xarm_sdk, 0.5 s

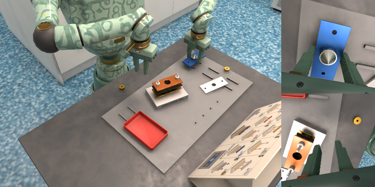R 447 -65 1033, -1 1 -100, -86 -51 0, 28. L 418 251 926, 0 1 -100, 98 20 0, 50. Base. Camera 1038 -434 1668, -57 35 -74, 54 84 -2
right.set_servo_cartesian([446.8, -65.3, 1033.5, 180.0, 0.5, -59.5])
right.set_gripper_position(214)
left.set_servo_cartesian([417.8, 251.0, 925.9, -180.0, -0.4, 101.3])
left.set_gripper_position(384)
base.move(0.0, 0.0, 0.0)

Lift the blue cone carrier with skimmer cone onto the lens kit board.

right.set_servo_cartesian([482.4, -42.5, 1048.8, 180.1, 0.5, -80.5])
left.set_servo_cartesian([417.7, 250.7, 927.1, -180.0, -0.3, 101.2])
left.set_gripper_position(322)
base.move(0.1, -0.1, 0.0)
